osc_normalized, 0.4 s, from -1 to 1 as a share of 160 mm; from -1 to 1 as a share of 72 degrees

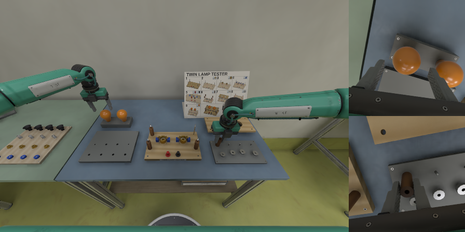R 497 -231 58, 0 0 -100, 1 -100 0, 23. L 668 419 130, 0 0 -100, 17 -99 0, 79. Base. Head 0 42. Camera 139 1 553, 74 0 -67, 0 -100 0

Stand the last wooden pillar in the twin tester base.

[0.001, 0.003, 0.029, 0.000, 0.000, 0.000, 0.76, 0.000, 0.000, 0.000, 0.000, 0.000, 0.000, -0.43, 0.000, 0.000, 0.000, 0.000, 0.000]
